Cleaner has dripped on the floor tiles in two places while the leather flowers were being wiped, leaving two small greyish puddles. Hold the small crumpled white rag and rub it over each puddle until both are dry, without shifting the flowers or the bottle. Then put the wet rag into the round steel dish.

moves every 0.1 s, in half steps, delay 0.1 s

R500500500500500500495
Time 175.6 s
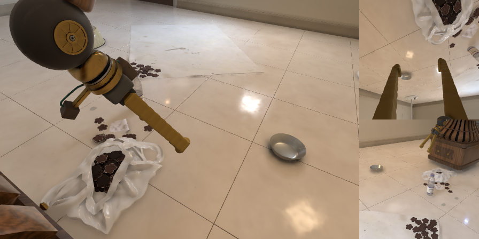C541 R494594348540585533433502575140

R495502505503506503500
R488506514507514506482
R474512529513526514500
R462518546519540521468
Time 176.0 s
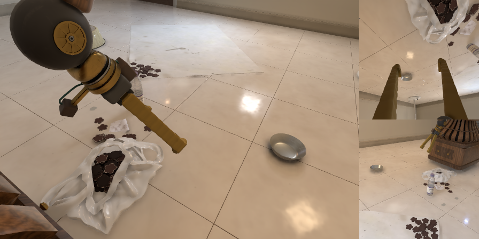C541 R491596351539586534442494581137

R452522558525552525500
R448526561526558527463
R445526563526558529500
R445526563525558531466
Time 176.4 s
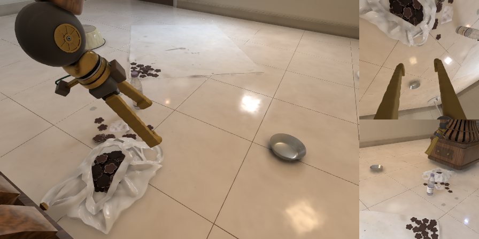C541 R480601364536587534483470594104

R447526565525560531500
R447526563525560531470
R445524563525558531500
R445526564525558533474
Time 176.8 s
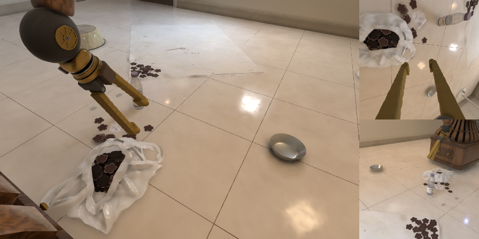C541 R468607378532588535532455583068

R445526564523560533500
R445526563521560532478
R447524563521560532500
R447526563521560532482
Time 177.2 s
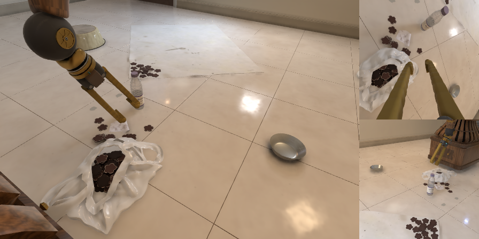C541 R456613392528589536574456550038

R448530561518562533500
R450536558518562533500
R453544554518560533500
R456552551516560533500
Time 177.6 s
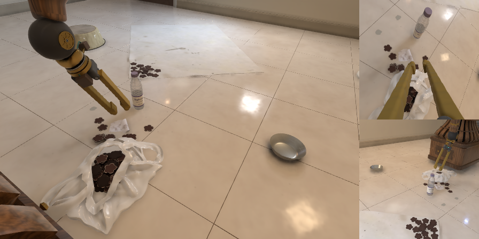C541 R445621404524590536596473505028

R459556548515560533500
R462554544515558531500
R469546533512546526500
R478530523508532516500
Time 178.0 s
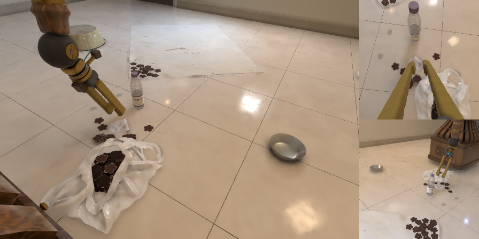C541 R437633414520591536593495463028

R488516514506518510500
R497506505503506505500
hold
hold
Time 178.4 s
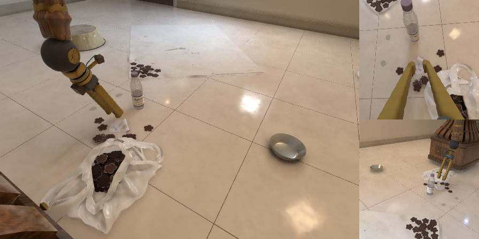C541 R436635415519591537589500455028

R500500500
R497510503
R494522507
R491540512
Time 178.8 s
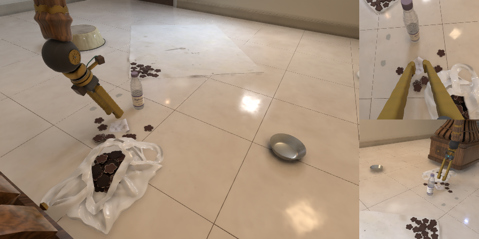C541 R435638416518591536590500455028

R487554519
R487560517
R490556516
R494548509
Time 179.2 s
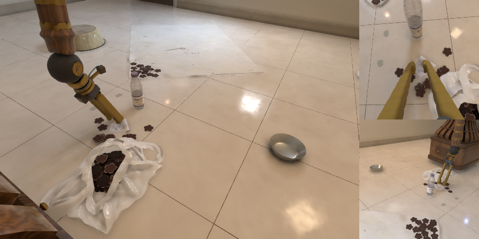C541 R433650420519591536589500455028

R497534505
R498522500
R500512502
hold
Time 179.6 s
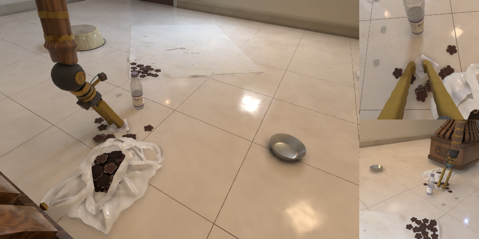C541 R432655420518591536590500455028

hold
R500506500
hold
hold
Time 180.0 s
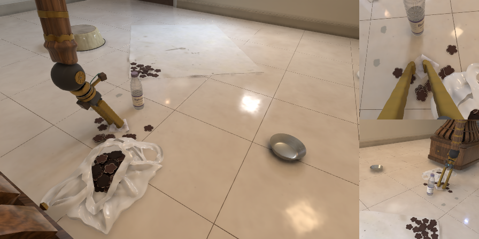C541 R432655420518591536590500455028

hold
hold
hold
hold
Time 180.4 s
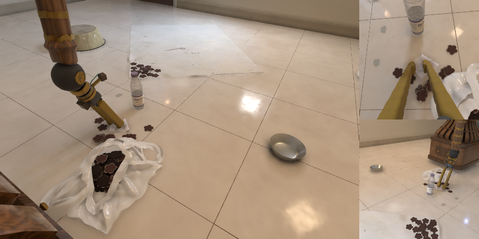C541 R432655420518591536590500456028

hold
hold
R501508502502500500490
R501510502502500500490
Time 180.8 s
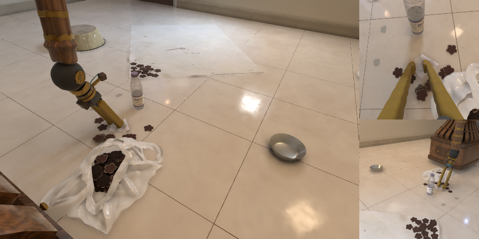C541 R432655420518591536590500455028

R501510502500500500490
R500502502
R500500500500500500490
R500500498500500500490
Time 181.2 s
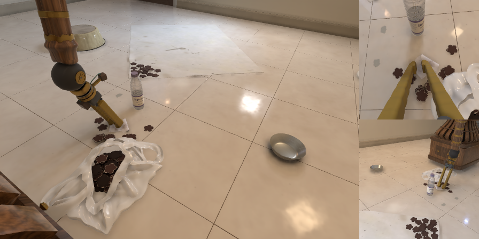C541 R432655420518591536590500455016

R500504500500500500491
R501504502500500500493
R500500500
R500498500500500500495
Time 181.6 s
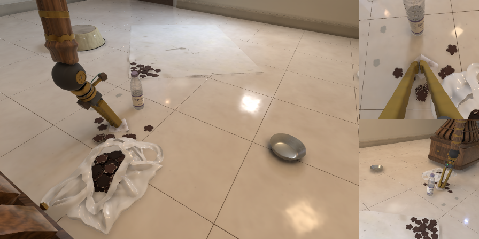C541 R432655420518592536589500455002

hold
hold
hold
R500494502502500499513
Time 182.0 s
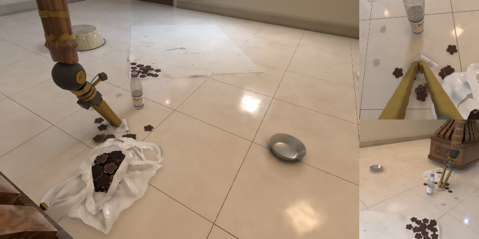C541 R432655420518592536589500455000

R498490501502500499528
R498490501
hold
hold
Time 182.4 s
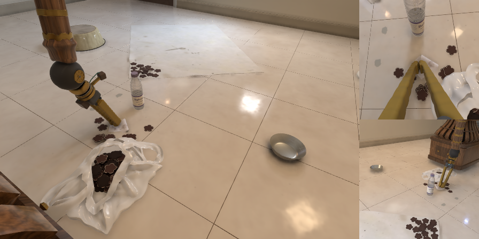C541 R432653420518591537589500455003

hold
hold
hold
hold
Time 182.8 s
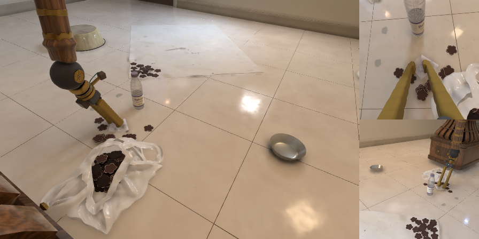C541 R432653420518591537589500455028

R500500500
R500506500
R500510500
R500510500
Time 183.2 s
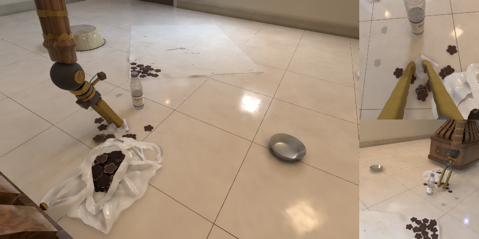C541 R432655420518591537589500455028

R500506500
R502506500500500500490
R501506502500500500490
R500506502500500500490
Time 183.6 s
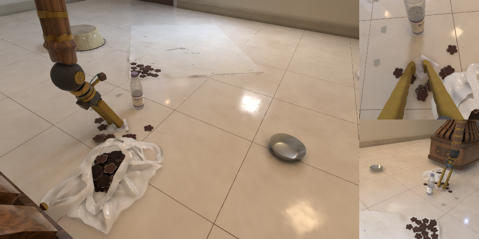C541 R432655420519591536589500455028

hold
R500504498502500500490
R502504500502500500491
R501506502500500500493
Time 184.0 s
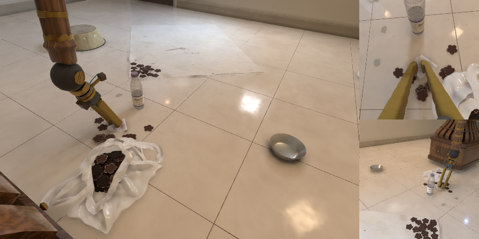C541 R432655420518591537589500455006

hold
R500506500500500500495
hold
hold
